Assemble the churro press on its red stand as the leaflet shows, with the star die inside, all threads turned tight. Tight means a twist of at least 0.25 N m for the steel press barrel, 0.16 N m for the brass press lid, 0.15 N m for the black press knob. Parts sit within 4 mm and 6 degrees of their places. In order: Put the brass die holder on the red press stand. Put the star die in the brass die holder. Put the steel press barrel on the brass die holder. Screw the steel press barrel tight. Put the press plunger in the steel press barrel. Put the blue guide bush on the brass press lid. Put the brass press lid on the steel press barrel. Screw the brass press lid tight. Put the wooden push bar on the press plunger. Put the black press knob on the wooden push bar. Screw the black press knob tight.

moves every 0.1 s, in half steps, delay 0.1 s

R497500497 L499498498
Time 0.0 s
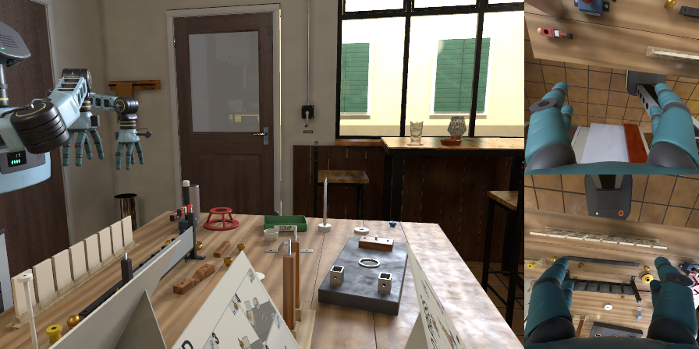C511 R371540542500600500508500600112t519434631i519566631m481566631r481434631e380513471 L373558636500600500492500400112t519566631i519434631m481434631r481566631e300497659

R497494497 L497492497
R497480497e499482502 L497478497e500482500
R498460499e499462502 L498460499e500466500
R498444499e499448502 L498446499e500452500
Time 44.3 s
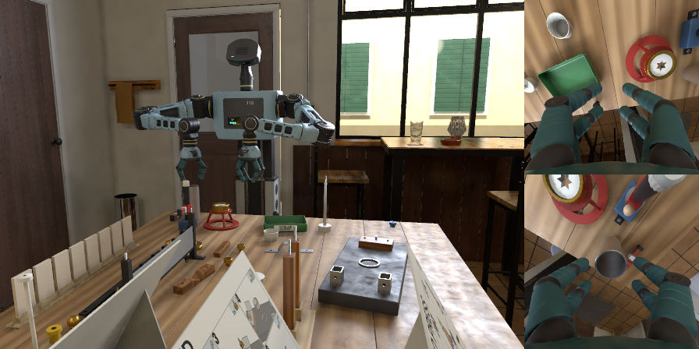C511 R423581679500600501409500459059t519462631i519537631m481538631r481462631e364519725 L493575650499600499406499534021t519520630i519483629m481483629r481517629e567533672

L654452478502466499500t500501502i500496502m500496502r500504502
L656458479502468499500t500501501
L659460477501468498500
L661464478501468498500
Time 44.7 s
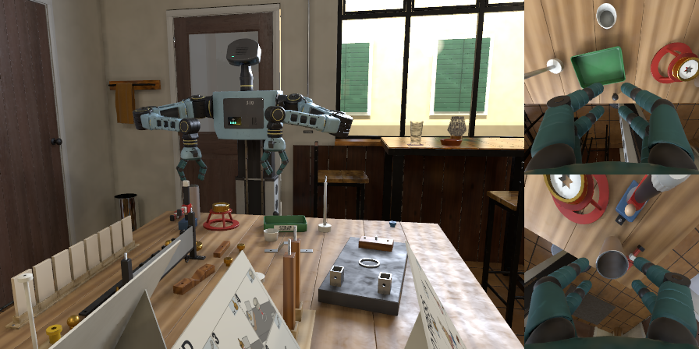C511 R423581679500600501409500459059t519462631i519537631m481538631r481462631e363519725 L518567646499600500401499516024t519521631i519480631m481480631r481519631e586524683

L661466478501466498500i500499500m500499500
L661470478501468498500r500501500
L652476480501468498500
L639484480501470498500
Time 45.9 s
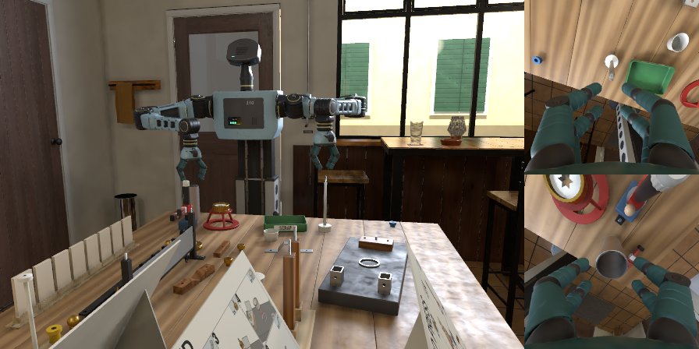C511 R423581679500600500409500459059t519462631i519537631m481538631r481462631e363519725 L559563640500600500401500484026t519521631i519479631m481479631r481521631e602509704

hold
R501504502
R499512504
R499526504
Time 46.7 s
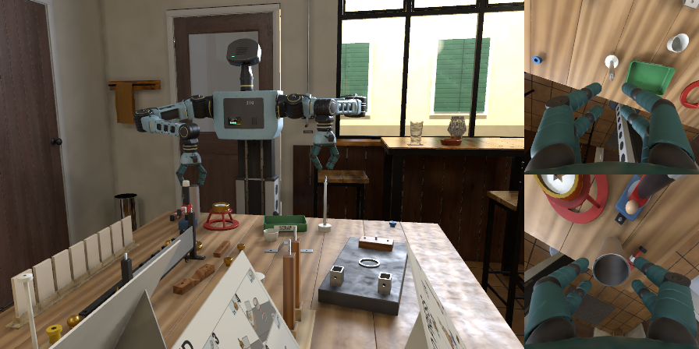C511 R423589679500600501409500459058t519463631i519537631m481537631r481462631e364522725 L559563640500600500401500484026t519521631i519479631m481479631r481521631e602509705

R501530502t500505500i500495500m500495500r500505500
Rt500505500i500495500m500495500r500505500
Rt500505500i500495500m500495500r500505500
Rt500500501i500495500m500495500r500505500
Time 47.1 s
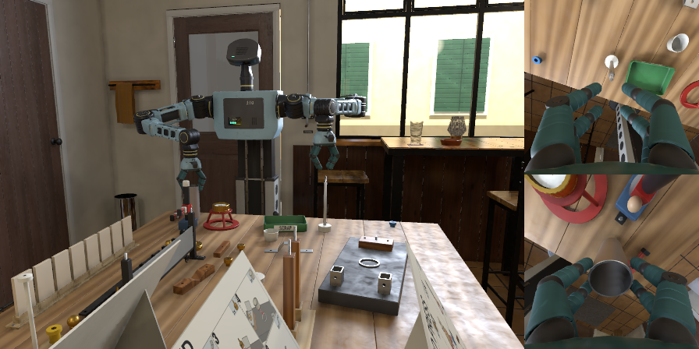C511 R423592679500600501409500459046t519469631i519531631m481531631r481468631e364523725 L559563640500600500401500484026t519521631i519479631m481479631r481521631e602509705

Rt500499500i500495500m500495500r500505500
Ri500500499m500495500r500501500
Rt500506499i500493499m500493499r500508499
R504500501t500517496i500478493m500479493r500524493
Rt500526491i500464485m500466485r500538484
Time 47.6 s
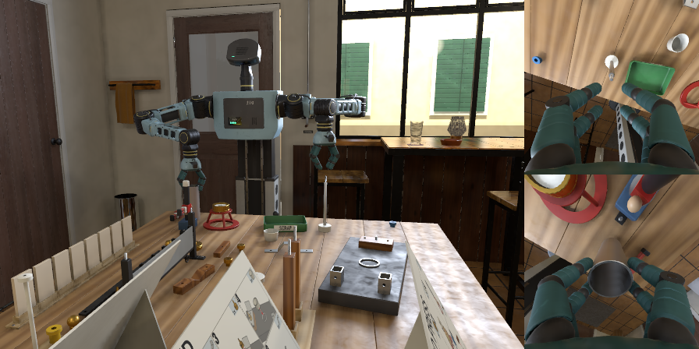C511 R423592679500600501409500459042t519470631i519528631m481528631r481470631e364523726 L559563640500600500401500484026t519521631i519479631m481479631r481521631e602509705

Rt500528490i500461482m500462482r500541481
Rt500526491i500461482m500462482
R502492501r500539482
R502478501t499524492i500461481
R502450501498492499500
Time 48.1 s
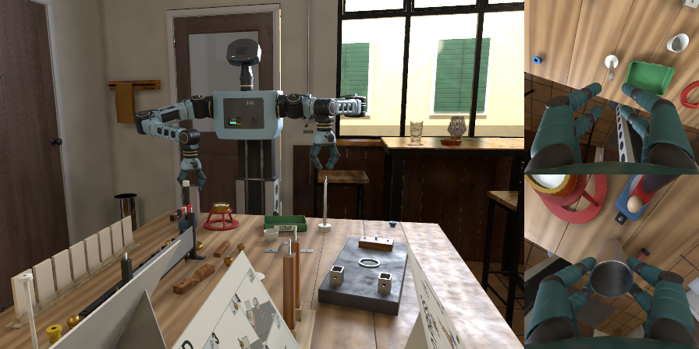C511 R423592679500600501409500459039t520472630i519527631m481527631r481472631e364523725 L559563640500600500401500484026t519521631i519479631m481479631r481521631e602509705

R503416503498480499500
R509390498500454500500
R519374491500422500500
R541378474500396500500
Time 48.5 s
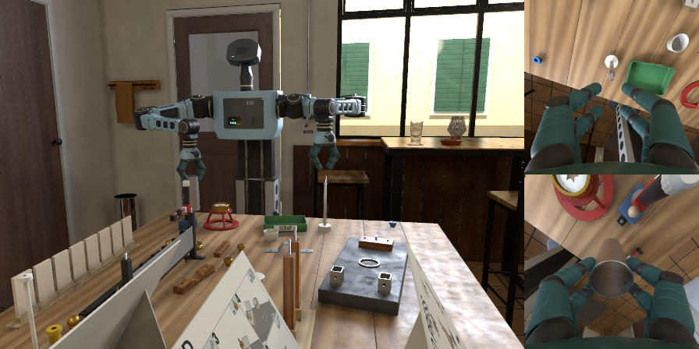C511 R423577678500600500420500440039t519472630i519527631m481527631r481472631e363518725 L559563640500600500401500484026t519521631i519479631m481479631r481521631e602509705

R572390452500382500500
R601416432500376500500
R624444417500374500500
R628478417500374500500
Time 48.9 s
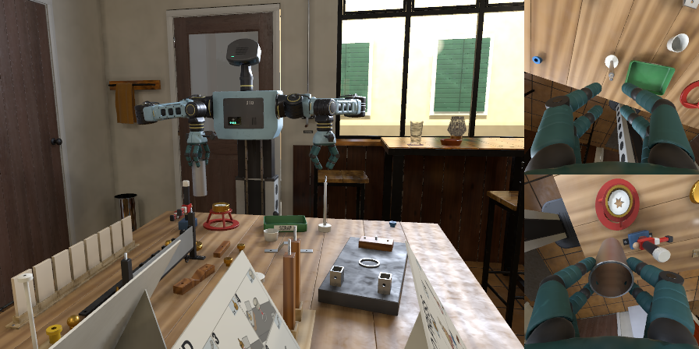C511 R437562669500600500476501403039t519472630i519527631m481527631r481472631e373513710 L559563640500600500401500484026t519521631i519479631m481479631r481521631e602509705

R620508423498374499500
R597528439498386499500
R569532457496404499500
R543524475496432499500
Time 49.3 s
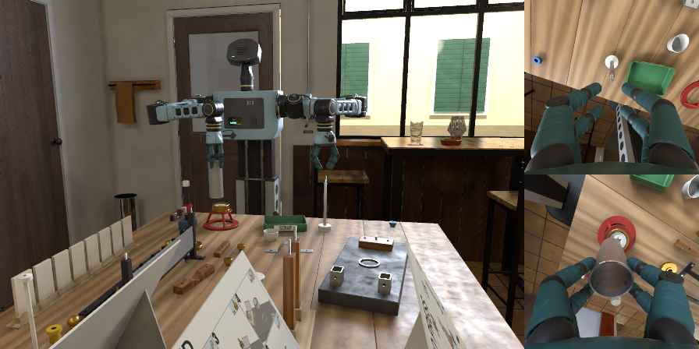C511 R454565657500600501541501409039t519472630i519527631m481527631r481472631e389513697 L559563640500600500401500484026t519521631i519479631m481479631r481521631e602509705

R522512488498462499500
R509504496498484499500
hold
hold
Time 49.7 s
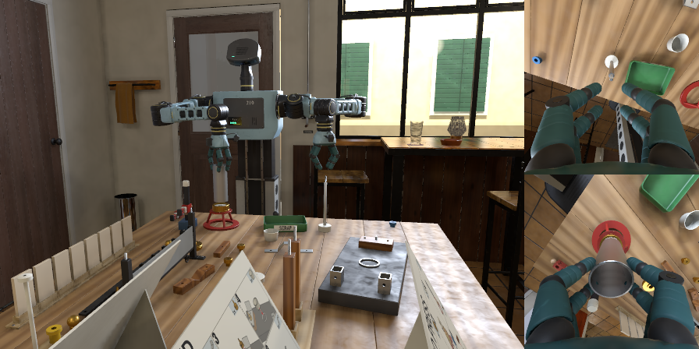C511 R456566655500600500555500417039t519472630i519527631m481527631r481472631e392514696 L559563640500600500401500484026t519521631i519479631m481479631r481521631e602509705

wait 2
R501502502
R499506502
R499510502
R499512502
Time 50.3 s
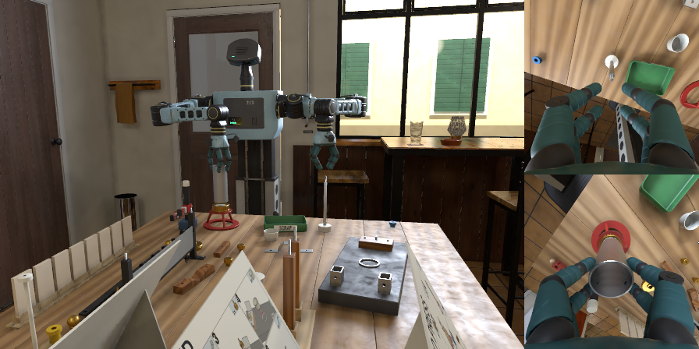C511 R456567655500600500555500417039t519472630i519527631m481527631r481472631e391514696 L559563640500600500401500484026t519521631i519479631m481479631r481521631e602509705

R502512501
R501512502
R503510503i501461481m501462481r501539481
hold
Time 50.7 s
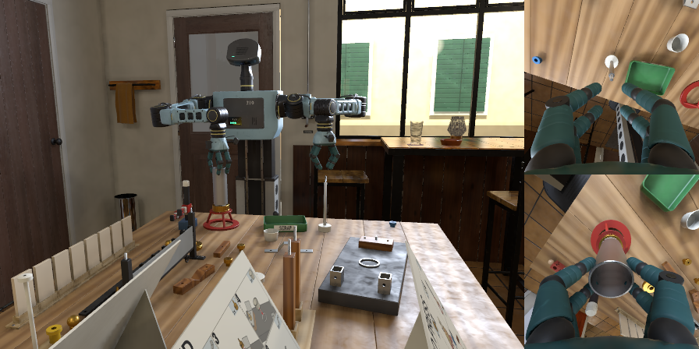C511 R456570655500600500555500417039t519472630i519527631m481527631r481472631e391515696 L559563640500600500401500484026t519521631i519479631m481479631r481521631e602509705

Ri501461481m501462481r501539481
Ri501461481m501462482r501539482
Ri501461481m501462482r501539482
Ri501461481m501462482r501539482
R502500501500504500500i501461481m501462481r501539481
R502502501500526500500i501461481m501462481r501539481
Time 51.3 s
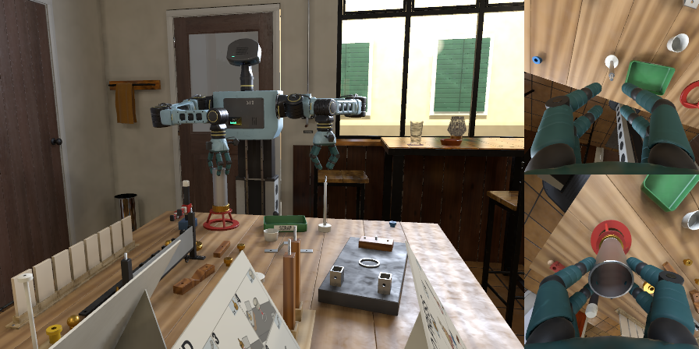C511 R456570656500600500555500416039t519472630i519527631m481526631r481472631e391516697 L559563640500600500401500484026t519521631i519479631m481479631r481521631e602509705

R502504501500554500500i501461481m501462481r501539481
R500504500500592500500i501461482m501462482r501539482
R499504502500622500500i501461482m501462482r501539482
R499504502502642501500i502461482m502462482r502539482
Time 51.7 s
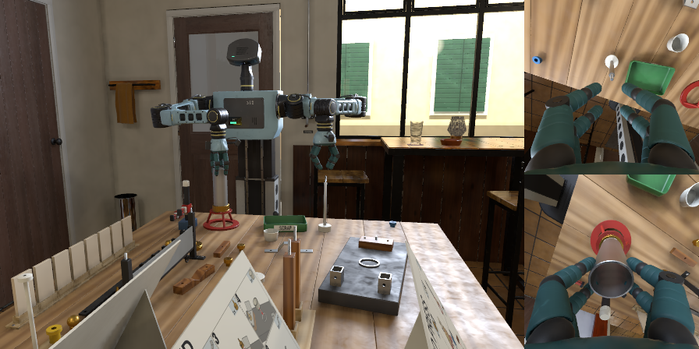C511 R456570655500600500515500401039t519472630i519527631m481526631r481472631e391516697 L559563640500600500401500484026t519521631i519479631m481479631r481521631e602509705

R499504502502650501500i502461482m502462482r502539482
R499504502502652501500i502461482m502462482r502539482
R501504502500652500500i502461482m502462482r502539482
R501504502500652500500i502461482m502462482r502539482
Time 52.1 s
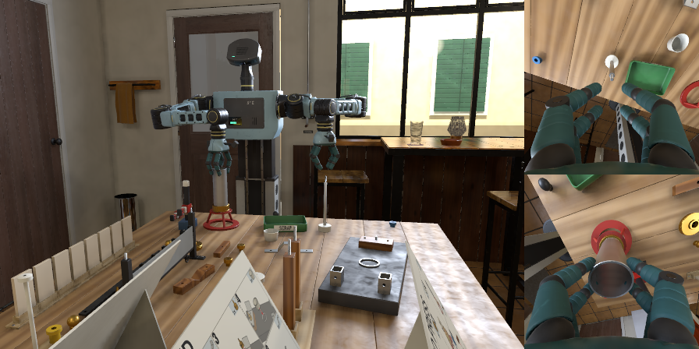C511 R456570656500600500436500423039t519472630i519527631m481526631r481472631e392518697 L559563640500600500401500484026t519521631i519479631m481479631r481521631e602509704

R501504502500652500500i502461482m502462482r502539482
R501504502500652500500i502461482m502462482r502539482
R501504502500654500500i502461482m502462482r502539482
R503504503500654500500i502461482m502462482r502539482
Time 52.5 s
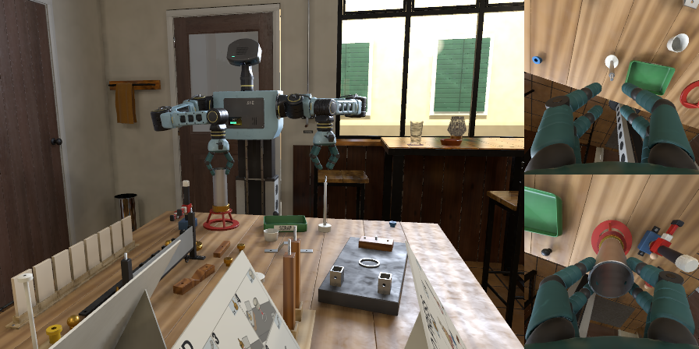C511 R456570656500600500400500499039t519472630i519527631m481526631r481472631e392520697 L559563640500600500401500484026t519521631i519479631m481479631r481521631e602509704

R503504503502652501500i502461482m502462482r502539482
R503504503502652501500i502461482m502462482r502539482
R504504501500652500500i502461482m502462482r502539482
R504504501500654500500i502461482m502462482r502539482
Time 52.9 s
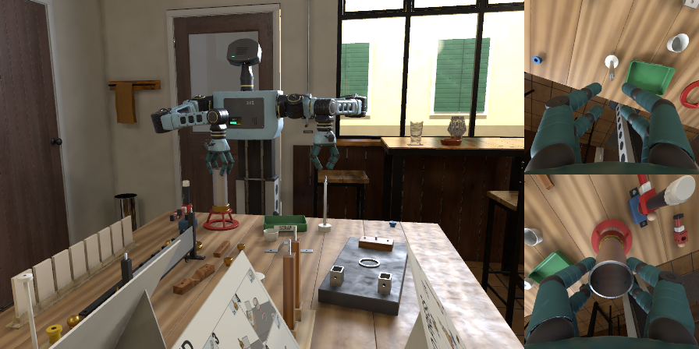C511 R456570656500600500434500575039t519472630i519527631m481526631r481472631e392522697 L559563640500600500401500484026t519521631i519479631m481479631r481521631e602509704

R502504501500652500500i502461482m502462482r502539482
R502504501500652500500i502461482m502462482r502539482
R502504501502652501500i502461481m502462481r502539481
R502504501500654500500i502461481m502462481r502539481
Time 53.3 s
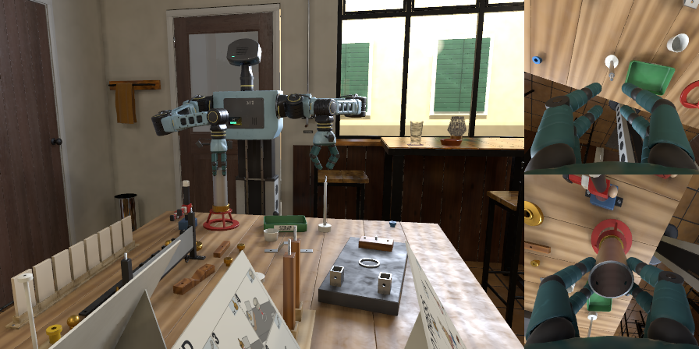C511 R456571656500600500515500599039t519472630i519527631m481526631r481472631e393524698 L559563640500600500401500484026t519521631i519479631m481479631r481521631e602509705

R502504501500654500500t499523493i502461482m502462482r502539482
R502504499500652500500i502461482m502462482r502539482
R502504499502652501500i502461481m502462481r502539481
R502504499502652501500i502461481m502462481r502539481
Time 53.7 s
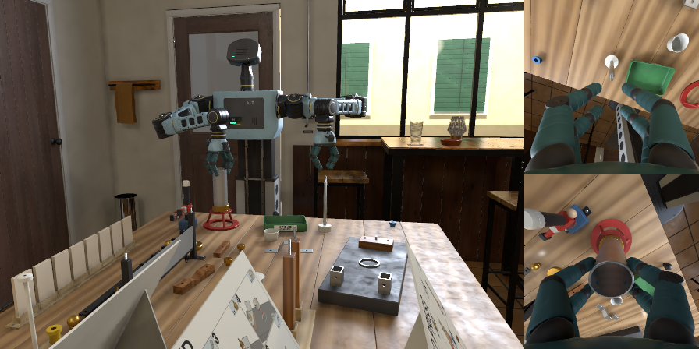C511 R456571656501600500585500553039t519472630i519527631m481526631r481472631e394527698 L559563640500600500401500484026t519521631i519479631m481479631r481521631e602509705

R501504498502642501500i502461481m502462481r502539481
R502504501500600500500i502461481m502462481r502539481
R502504501500554500500i502461481m502462481r502539481
Ri502461481m502462481r502539481
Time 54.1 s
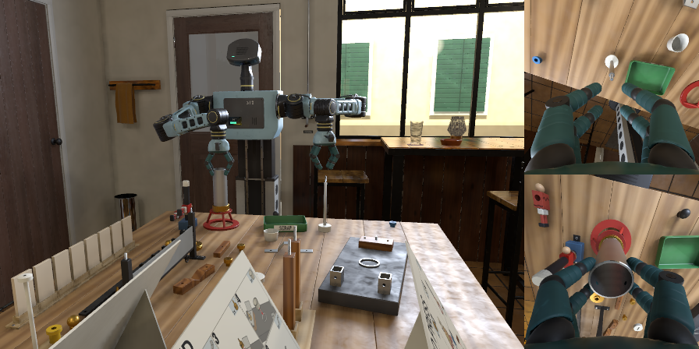C511 R456571655500600500600500493039t519472630i519527631m481526631r481472631e395530698 L559563640500600500401500484026t519521631i519479631m481479631r481521631e602509704

Ri502461481m502462481r502539481
Ri502461481m502462481r503539481
Rt499522493i502463483m502464483r502537483
Rt499511497i501481494m501481494r501519494
R502500501t500499500i500501500m500501500r500499500
R502500501500494500500t500498500i500502500m500502500r500498500
R500500500500482500500t500496500i500504500m500504500r500496500
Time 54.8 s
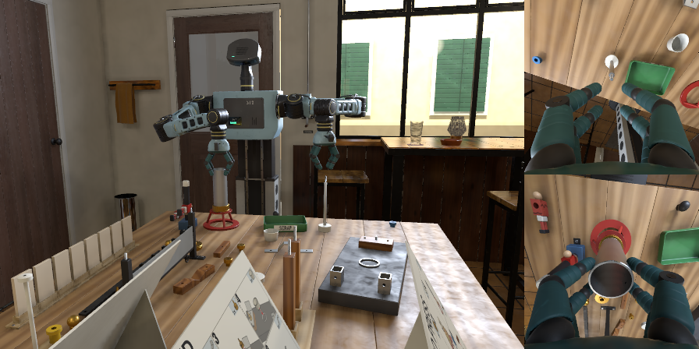C511 R456571655500600500600500490042t519470630i519529631m481528631r481471631e395530698 L559563640500600500401500484026t519521631i519479631m481479631r481521631e602509704

R499500502500450500500t500494500i500506500m500507500r500494500
R501500502499410502500t499494501i500507500m500508500r500494500
R501498502499376502500t499497501i500506500r500496500
R503498503500360500500i500502500m500502500
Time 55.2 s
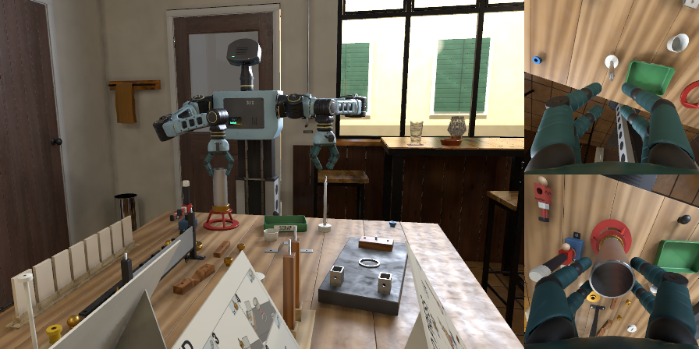C511 R456571655500600500597500523055t519464631i519535631m481535631r481465631e394528698 L559563640500600500401500484026t519521631i519479631m481479631r481521631e602509705

R503500503500354500500
R501500502500352500500
R501500502500352500500
R502498501498352499500
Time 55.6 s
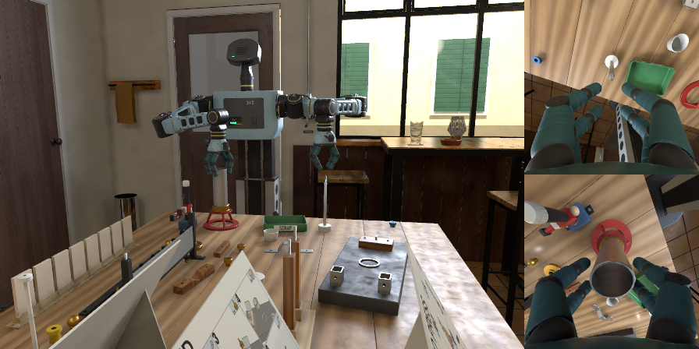C511 R456571655500600500549500587056t519464631i519536631m481536631r481464631e393525698 L559563640500600500401500484026t519521631i519479631m481479631r481521631e602509705

R501498502500352500500
R504500501500352500500
R504500501500352500500
R503500503500350500500
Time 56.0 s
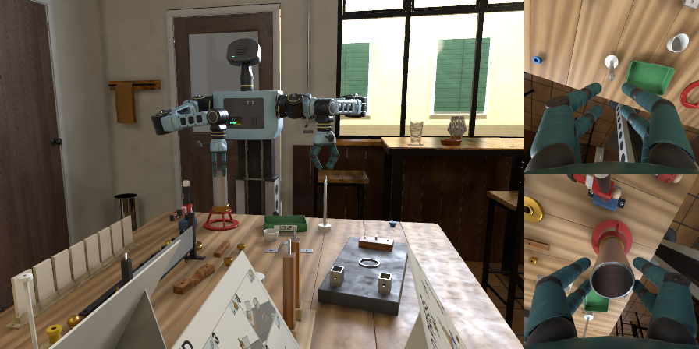C511 R456571655500600500468500595056t519464631i519536631m481536631r481464631e393522697 L559563640500600500401500484026t519521631i519479631m481479631r481521631e602509705

R501498502498350499500
R501500502498352499500
R501500502500352500500
R504500501500352500500
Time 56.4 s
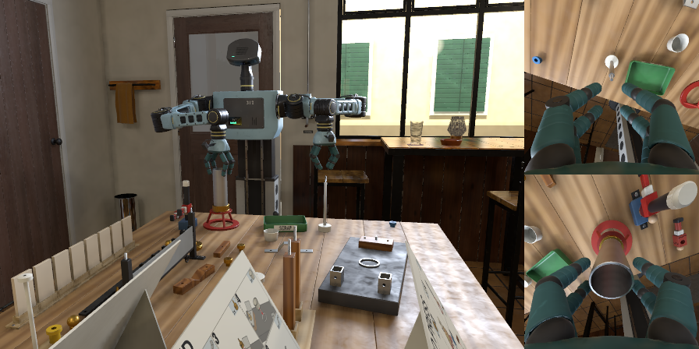C511 R456571656500600500408500538056t519464631i519536631m481536631r481464631e392519697 L559563640500600500401500484026t519521631i519479631m481479631r481521631e602509705

R504500501500352500500
R504498501500352500500
R501498502500352500500
R501500502500350500500
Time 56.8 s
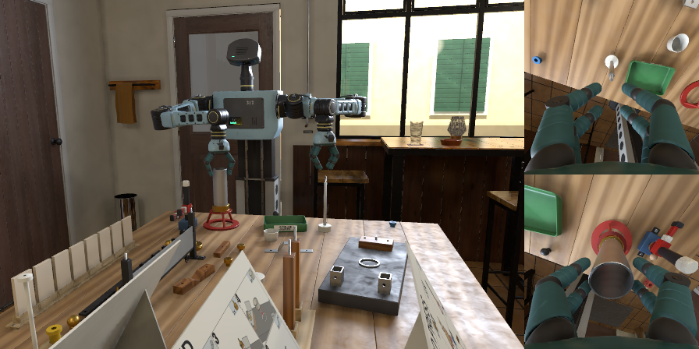C511 R456571655500600500410500456056t519464631i519536631m481536631r481464631e392517697 L559563640500600500401500484026t519521631i519479631m481479631r481521631e602509705

R501500502500350500500
R502500501500352500500t500501500i500499500m500499500r500501500
R502500501500352500500t500505500i500495500m500495500r500505500
R504500501500352500500
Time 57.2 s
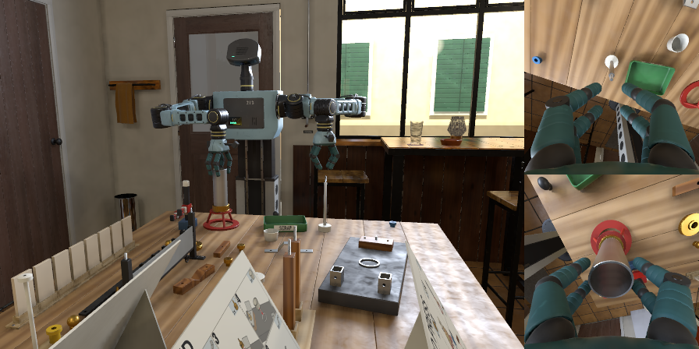C511 R456571655500600500474500404055t519465631i519536631m481535631r481464631e392516696 L559563640500600500401500484026t519521631i519479631m481479631r481521631e602509705

R503500503500368500500t500505500i500495500m500495500r500505500
R503498503500396500500t500505500i500495500m500495500r500505500
R502500501500432500500t500499500i500495500m500495500r500505500
R502500501t500499500i500499500m500499500r500500501
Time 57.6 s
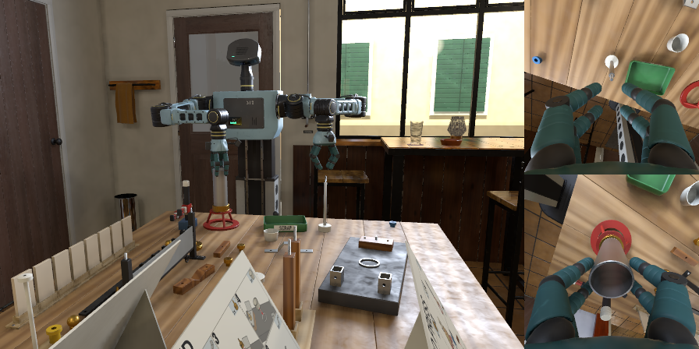C511 R456571656500600500543500410045t519470631i519531631m481530631r481470631e391515696 L559563640500600500401500484026t519521631i519479631m481479631r481521631e602509705

R502502501500502500500t500511498i500484497m500485497r500515497
R503504503500534500500t500523493i500470490m500472490r500530490
R503506503500574500500t500529489i500461482m500462483r500539482
R501504502500608500500t500527490
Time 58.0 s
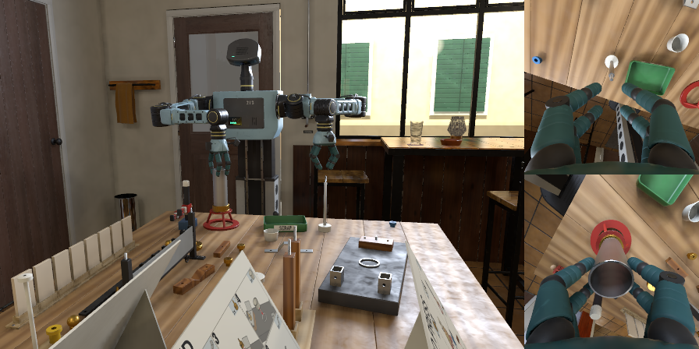C511 R456571655500600500541500409040t519472631i519528631m481527631r481473631e391515696 L559563640500600500401500484026t519521631i519479631m481479631r481521631e602509705

R504504501502634501500
R504504501502648501500t499525491i500462483r500536483
R504504501502652501500
R502504501500654500500
